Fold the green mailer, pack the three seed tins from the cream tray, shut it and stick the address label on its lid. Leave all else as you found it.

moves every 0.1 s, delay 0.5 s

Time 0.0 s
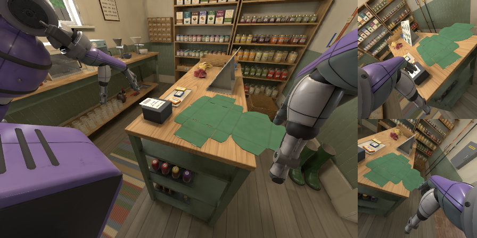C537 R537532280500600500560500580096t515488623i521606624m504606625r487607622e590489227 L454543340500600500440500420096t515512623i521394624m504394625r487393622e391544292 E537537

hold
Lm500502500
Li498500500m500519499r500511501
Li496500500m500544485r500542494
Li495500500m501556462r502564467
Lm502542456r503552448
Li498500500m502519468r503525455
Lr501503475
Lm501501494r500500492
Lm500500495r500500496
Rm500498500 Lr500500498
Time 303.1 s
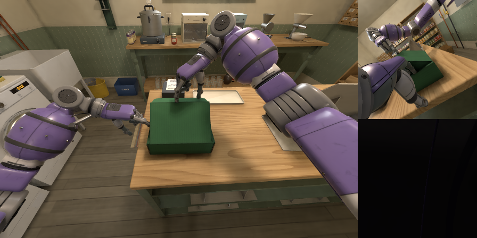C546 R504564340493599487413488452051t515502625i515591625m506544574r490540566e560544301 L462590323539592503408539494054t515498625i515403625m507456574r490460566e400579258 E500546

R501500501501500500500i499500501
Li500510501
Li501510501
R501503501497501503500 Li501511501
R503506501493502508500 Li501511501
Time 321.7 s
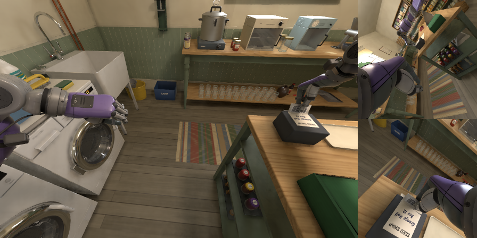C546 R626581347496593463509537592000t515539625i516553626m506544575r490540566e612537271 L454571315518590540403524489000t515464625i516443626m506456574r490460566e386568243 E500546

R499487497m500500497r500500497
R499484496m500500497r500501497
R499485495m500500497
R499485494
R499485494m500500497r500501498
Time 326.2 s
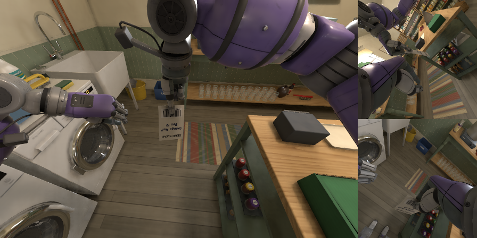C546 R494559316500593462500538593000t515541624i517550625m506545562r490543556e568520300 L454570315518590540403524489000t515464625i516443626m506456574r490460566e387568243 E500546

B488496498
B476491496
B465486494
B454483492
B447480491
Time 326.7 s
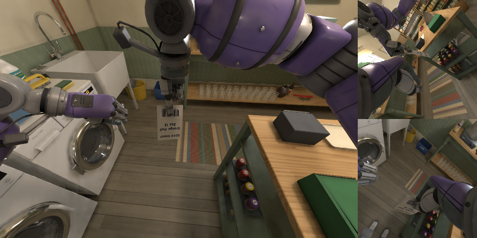C546 R494559316500593463500537593000t515540624i517550625m506545562r490543556e568520300 L454570315518590540404524489000t515464625i516443626m506456574r490460566e386568243 E500546

B443479490
B442478490
B444479490
B449481491
B456484492
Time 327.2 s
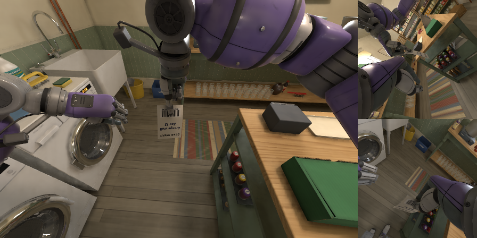C546 R494559316500593462500538593000t515540624i517550625m506545562r490543556e569520296 L454571315518590540404524489000t515464625i516443626m506456574r490460566e388568240 E500546

R499501502 B464487494
B476491496
B488495498
hold
B501497500
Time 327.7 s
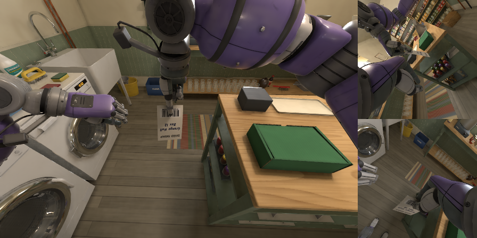C546 R494559316500593463499537593000t515540624i517550625m506545562r490543556e567520300 L454570315517590540403524489000t515464625i516443626m506456574r490460566e386568244 E500546

Rt506520491i504478489 B501493499
B500489499
B500485499
B500481498
B501478498
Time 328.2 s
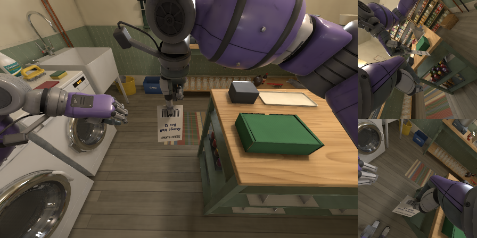C546 R494559316500593463500537593000t515540624i517550625m506545562r490543556e568520300 L454570315517590540403524489000t515464625i516443626m506456574r490460566e386568243 E500546

B501476498
B501473498
B501471498
B501469497
B502467497
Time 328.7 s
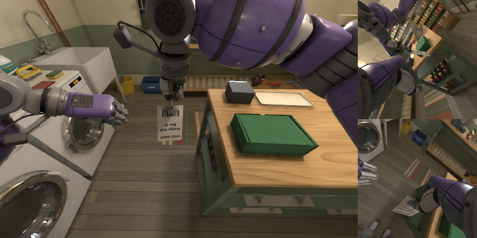C546 R494559316500593463500537593000t515540624i517549625m506545562r490543556e568520300 L454570315518590540404524489000t515464625i516443626m506456574r490460566e387568243 E500546

B502465497
B502463497
B502462497
B502462497
B501462497
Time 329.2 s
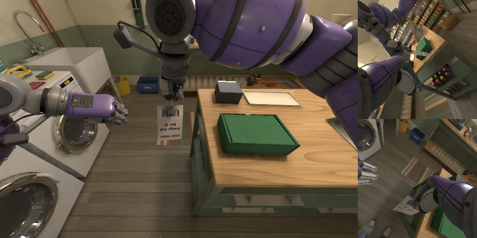C546 R494559316500593463500537593000t515540624i517549625m506545562r490543556e568520300 L454570315518590540404524489000t515464625i516443626m506456574r490460566e387568243 E500546

Rt507521492 B501462497
B502462497
B502463497
B502464497
B502465497
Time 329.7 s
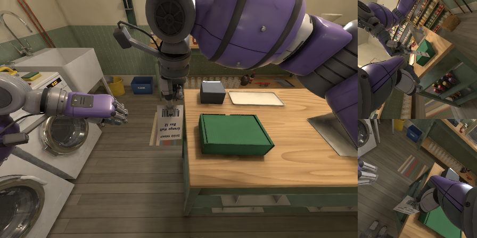C546 R494559316500593463500537593000t515540624i517549625m506545562r490543556e568520300 L454570315518590540403524489000t515464625i516443626m506456574r490460566e386568243 E500546

B501467497
B501471497
B501473498
B501475498
B501478498
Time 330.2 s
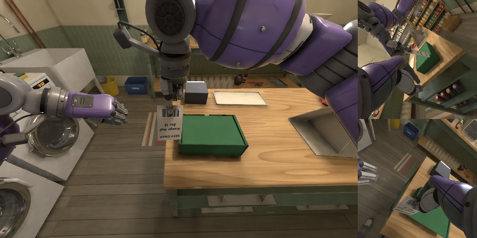C546 R494559316500593463500537593000t515540624i517549625m506545562r490543556e570520300 L454570315518590540404524489000t515464625i516443626m506456574r490460566e389568243 E500546

B501480498
B501484499
B501487499
B501491499
B500494500
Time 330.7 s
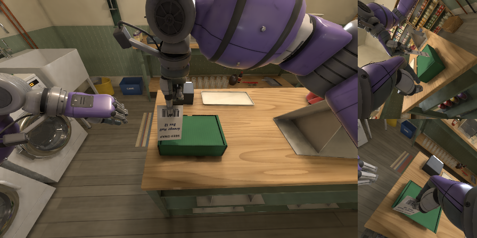C546 R494559316500593463500537593000t515540624i517549625m506545562r490543556e568520300 L454570315518590540403524489000t515464625i516443626m506456574r490460566e386568243 E500546

hold
hold
hold
hold
hold
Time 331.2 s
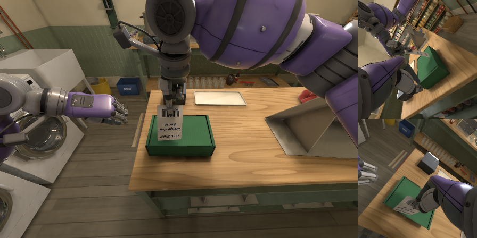C546 R494559316500593463500537593000t515540624i517549625m506545562r490543556e568520300 L454570315518590540403524489000t515464625i516443626m506456574r490460566e386568243 E500546

hold
hold
R501506503500505496500e496493500
R503513506499510493500e492488500
R504515507499511492500e489491501
